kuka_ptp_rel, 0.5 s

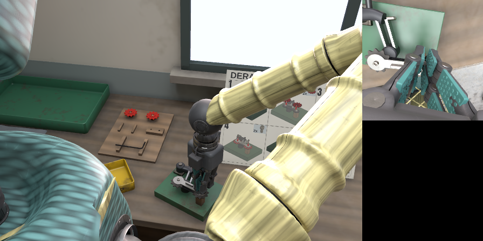R joints 125 40 33 130 -88 -49 -70, 549 -198 96, 0 0 -100, -57 -82 0, 7. Torso joints 663. Camera -182 -251 897, 77 12 -62, 15 -99 -1

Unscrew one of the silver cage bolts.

PTP_REL {A1 -0.84, A2 -0.80, A3 1.33, A4 -0.46, A5 0.32, A6 -0.77, A7 -35.10}
GRIP(0.0)
